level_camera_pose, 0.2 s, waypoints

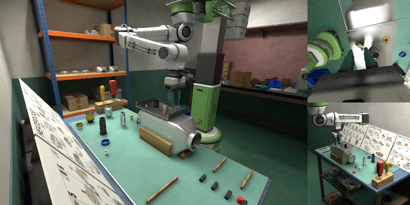R 100 212 664, 0 100 0, -74 0 -68, 32. Base. Camera 407, 1 30 95, 100 -2 0
R525553416500600500426500432032 B500500500

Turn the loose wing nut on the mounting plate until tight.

R529553421500600500426500432032
